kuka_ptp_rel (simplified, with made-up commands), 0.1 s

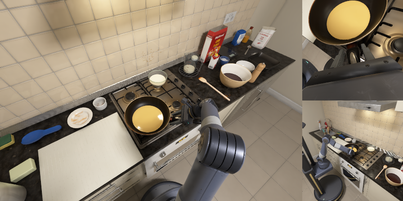R joints 48 31 86 44 76 66, 456 -222 92, 44 52 -74, 76 -65 -1, 54. Torso joints 467. Base. Camera 143 89 792, 56 -29 -78, -47 -88 -1

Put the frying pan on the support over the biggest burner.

GRIP(61.8)
